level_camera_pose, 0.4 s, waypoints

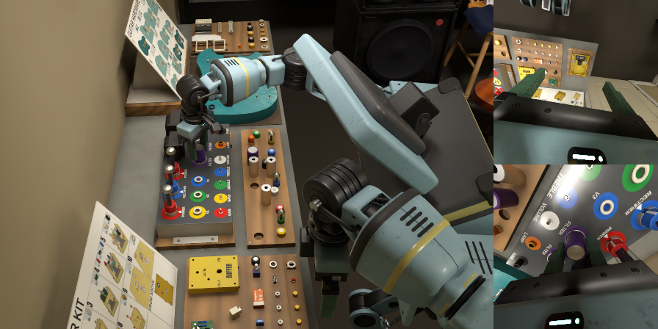R -159 985 1147, -1 100 0, -55 0 -84, 40. L 113 721 511, 0 100 0, -5 0 -100, 110. Base. Camera 1081, -1 67 74, 100 2 0
R460746537499600500445500416040 L528680378500600500495500400110 B500500500

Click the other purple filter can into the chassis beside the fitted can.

R460746537500600500446500416044
